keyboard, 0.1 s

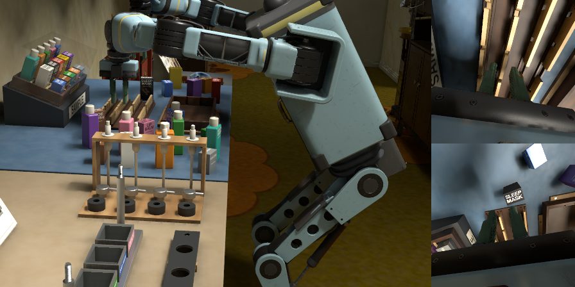R -240 371 2053, -1 100 1, 100 1 -2, 24. L -276 474 1844, 0 100 -1, 100 0 -4, 24. Base. Camera 525, 1 31 95, 100 -4 0

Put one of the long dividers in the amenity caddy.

L> f7
